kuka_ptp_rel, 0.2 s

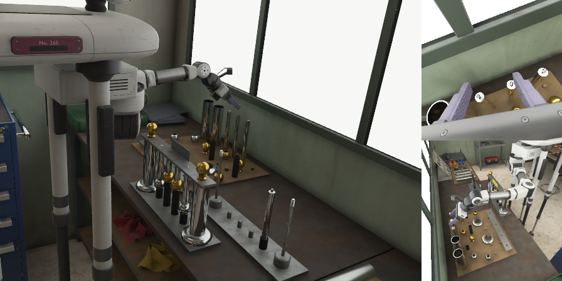R joints -71 90 82 80 83 49 9, 911 255 1072, 72 -22 -66, -29 -96 1, 70. Torso joints 685. Base. Camera -276 -1025 1563, 60 71 -36, 78 -61 9

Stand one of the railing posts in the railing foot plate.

PTP_REL {A1 2.10, A2 -2.08, A3 -2.92, A4 -10.41, A5 -5.02, A6 3.31, A7 12.55}
